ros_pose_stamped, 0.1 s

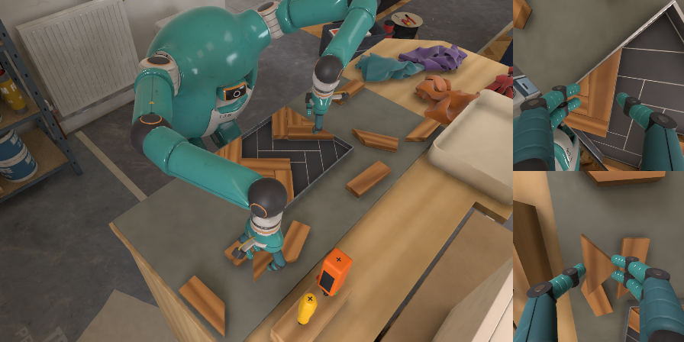R 636 -369 87, -2 -1 -100, -100 -4 2, 35, tips 0 -26 145, 12 26 147, -12 25 147. L 416 90 82, -19 17 -97, 71 -65 -25, 52, tips 0 35 146, 12 -34 147, -12 -34 147. Base. Camera 898 -661 841, -46 47 -76, 71 71 1
right_pose: {position: {x: 0.6362, y: -0.3689, z: 0.0869}, orientation: {x: 0.720, y: -0.693, z: -0.006, w: 0.009}}
right_gripper: {position: 0.0346}
right_thumb: {thumb_x: 0.0000, thumb_y: -0.0261, thumb_z: 0.1453}
right_index: {index_x: 0.0115, index_y: 0.0260, index_z: 0.1465}
right_middle: {middle_x: -0.0115, middle_y: 0.0253, middle_z: 0.1465}
left_pose: {position: {x: 0.4162, y: 0.0901, z: 0.0819}, orientation: {x: -0.908, y: -0.399, z: 0.051, w: 0.117}}
left_gripper: {position: 0.0521}
left_thumb: {thumb_x: 0.0000, thumb_y: 0.0352, thumb_z: 0.1458}
left_index: {index_x: 0.0115, index_y: -0.0339, index_z: 0.1467}
left_middle: {middle_x: -0.0115, middle_y: -0.0340, middle_z: 0.1469}
base: {forward: 0.0000, left: 0.0000, turn_left: 0.000}

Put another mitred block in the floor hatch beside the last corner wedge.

right_pose: {position: {x: 0.6277, y: -0.3329, z: 0.0871}, orientation: {x: 0.809, y: -0.588, z: -0.011, w: 0.019}}
right_gripper: {position: 0.0197}
right_thumb: {thumb_x: 0.0000, thumb_y: -0.0138, thumb_z: 0.1414}
right_index: {index_x: 0.0115, index_y: 0.0160, index_z: 0.1443}
right_middle: {middle_x: -0.0115, middle_y: 0.0154, middle_z: 0.1436}
left_pose: {position: {x: 0.4301, y: 0.1045, z: 0.0864}, orientation: {x: -0.903, y: -0.412, z: 0.051, w: 0.112}}
left_gripper: {position: 0.0519}
left_thumb: {thumb_x: 0.0000, thumb_y: 0.0352, thumb_z: 0.1459}
left_index: {index_x: 0.0115, index_y: -0.0336, index_z: 0.1467}
left_middle: {middle_x: -0.0115, middle_y: -0.0336, middle_z: 0.1469}
base: {forward: 0.0000, left: -0.0001, turn_left: 0.000}
